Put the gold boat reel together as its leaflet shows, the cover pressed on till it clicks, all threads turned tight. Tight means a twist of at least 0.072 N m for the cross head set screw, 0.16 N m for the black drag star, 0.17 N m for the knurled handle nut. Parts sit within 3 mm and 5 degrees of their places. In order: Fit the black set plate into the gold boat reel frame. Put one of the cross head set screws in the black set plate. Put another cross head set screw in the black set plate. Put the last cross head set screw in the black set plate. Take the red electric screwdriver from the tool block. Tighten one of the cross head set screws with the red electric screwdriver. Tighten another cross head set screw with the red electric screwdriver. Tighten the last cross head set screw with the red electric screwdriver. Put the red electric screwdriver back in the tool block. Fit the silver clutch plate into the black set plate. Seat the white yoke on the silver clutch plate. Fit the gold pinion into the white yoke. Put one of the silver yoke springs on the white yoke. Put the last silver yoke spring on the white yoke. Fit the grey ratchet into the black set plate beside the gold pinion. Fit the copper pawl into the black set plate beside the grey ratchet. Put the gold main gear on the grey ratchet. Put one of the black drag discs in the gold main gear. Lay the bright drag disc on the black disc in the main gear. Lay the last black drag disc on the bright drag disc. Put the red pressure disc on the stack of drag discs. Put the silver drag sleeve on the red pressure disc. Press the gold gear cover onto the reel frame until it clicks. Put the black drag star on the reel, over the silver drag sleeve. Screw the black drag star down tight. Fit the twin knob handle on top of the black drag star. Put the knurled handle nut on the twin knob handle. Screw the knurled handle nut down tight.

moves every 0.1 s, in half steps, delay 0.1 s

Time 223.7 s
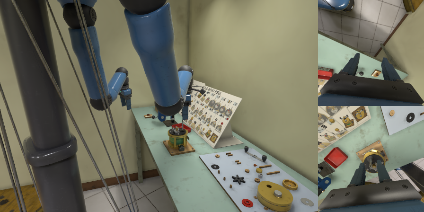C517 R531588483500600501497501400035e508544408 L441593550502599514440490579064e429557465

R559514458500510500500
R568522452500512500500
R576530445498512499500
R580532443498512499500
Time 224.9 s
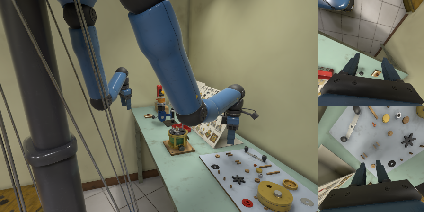C517 R582607448499600500468500405031e524547392 L441593550502599514440490579064e429557465

R574530448501512498500
R563526456498510499500
R552524463498508499500
R538522474501506498500
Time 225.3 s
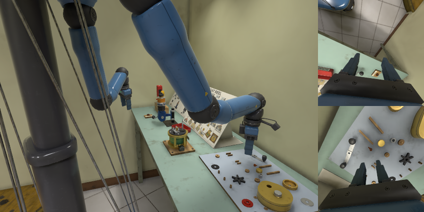C517 R597614437499600500460500408031e533544390 L441593550502599514440490579064e429557465

R521522484501504498500
R509518493
hold
R500500500
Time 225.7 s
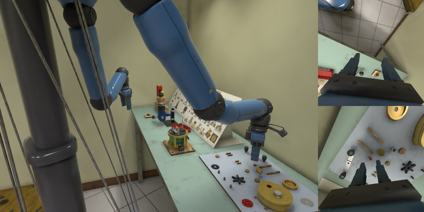C517 R602618434500600500458500409031e537542390 L441593550502599514440490579064e429557465

hold
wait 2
R498512499500498500486
R498522499500496500500
R500526500500496500500
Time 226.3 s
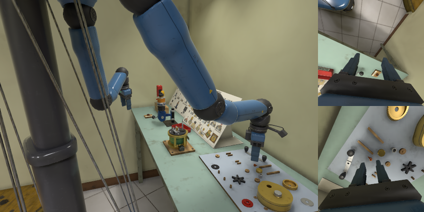C517 R601619434500600500459500409031e537542390 L441593550502599514440490579064e429557465

R500528500
R500526500
R500518500
R500510500
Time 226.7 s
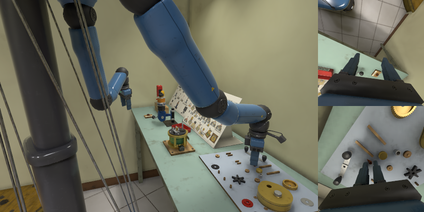C517 R601626434500600500460500408017e539540391 L441593550502599514440490579064e429557465

hold
hold
R498498499500500500490
hold
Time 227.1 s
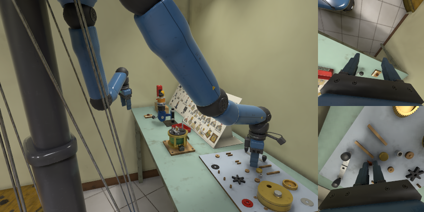C517 R601627434500600500460500408017e540540392 L441593550502599514440490579064e429557465

R500500500
hold
hold
hold
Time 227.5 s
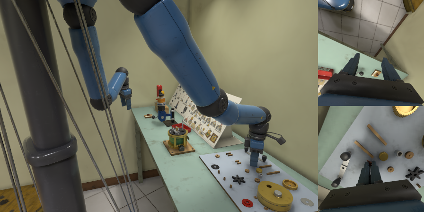C517 R601627434500600500460500408008e539540392 L441593550502599514440490579064e429557465

R500500500500500500497
R500500500500500500505
hold
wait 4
R500478500
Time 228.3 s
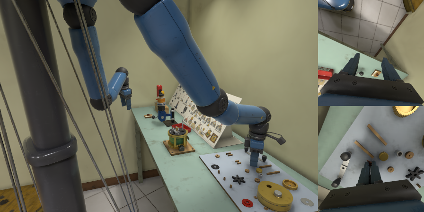C517 R601627434500600500460500408008e539540392 L441593550502599514440490579064e429557465

R500456500
R494444503500502500500
R482444510500506500500
R467454525500516500500
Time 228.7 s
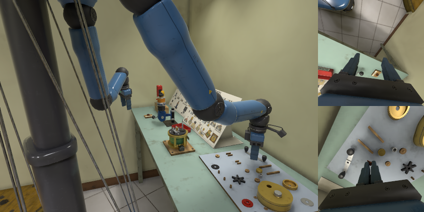C517 R600616435501600500458501409008e535543389 L441593550502599514440490579064e429557465

R450468538499524502500
R434472549499530502500
R424470558500534500500
R421468560500536500500
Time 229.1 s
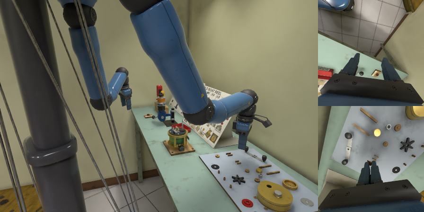C517 R588609443501600500442500419008e529546391 L441593550502599514440490579064e429557465

R418466561501538503500
R418466561501538503500
R421468560500538500500
R421468560500538500500
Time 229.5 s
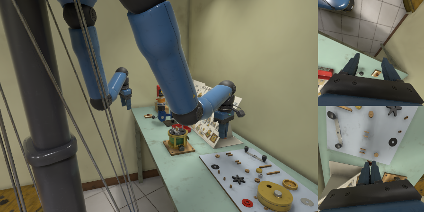C517 R570602457500600500421500439008e521548394 L441593550502599514440490579064e429557465

R420466562502538501500
R420466562502538501500
R421468560499538502500
R421468560499538502500
